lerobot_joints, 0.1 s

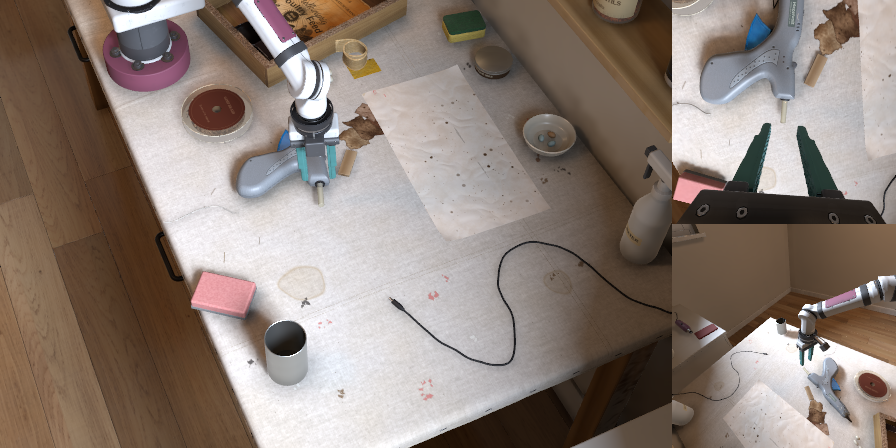R joints -17 52 68 -15 71 16, 479 169 96, -4 7 -100, 35 93 5, 36. Camera 1510 -259 1460, -54 24 -81, 41 91 0
{"j1.pos": -17.4, "j2.pos": 51.7, "j3.pos": 68.5, "j4.pos": -14.9, "j5.pos": 71.5, "j6.pos": 15.9, "grip.pos": 45}

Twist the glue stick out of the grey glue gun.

{"j1.pos": -17.4, "j2.pos": 52.2, "j3.pos": 69.1, "j4.pos": -14.2, "j5.pos": 69.7, "j6.pos": 16.5, "grip.pos": 45}
